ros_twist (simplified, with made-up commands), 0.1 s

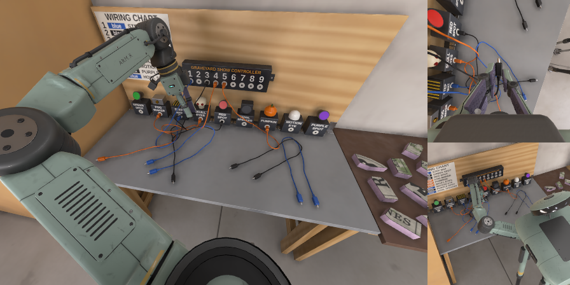R 711 202 200, 5 -28 -96, -98 -21 1, 13. Base. Head 11 46. Camera 235 16 547, 69 13 -71, 19 -98 0

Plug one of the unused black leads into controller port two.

twist: {linear: {x: 0.099, y: 0.016, z: 0.057}, angular: {x: 0.00, y: -0.04, z: 1.61}}
gripper: {position: 0.000}
cmd_vel: {linear: {x: 0.000, y: 0.000}, angular: {z: 0.00}}
head: {pan: 0.00, tilt: 0.00}
